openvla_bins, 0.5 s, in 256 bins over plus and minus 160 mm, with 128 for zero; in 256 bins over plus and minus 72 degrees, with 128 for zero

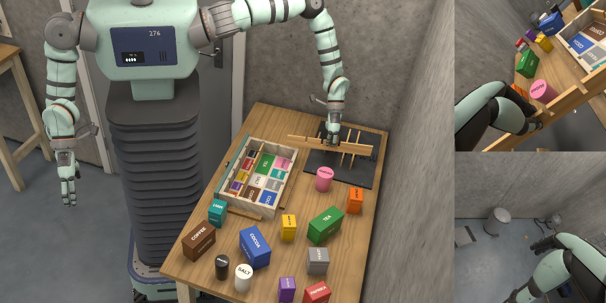R -414 102 1172, -1 74 68, 8 68 -73, 81, tips 13 -10 103, 18 89 104, 3 90 105. L 363 -33 1539, 0 74 67, 2 -67 74, 2, tips 11 -31 105, 17 -43 106, 4 -47 105. Base. Camera 1136, 1 -74 -68

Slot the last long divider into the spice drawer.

128 128 128 128 128 128 255 128 128 128 128 128 128 128 128 128 73 141 114 127 184 179 0 129 128 128 128 128 128 128 129 127 128 128 128
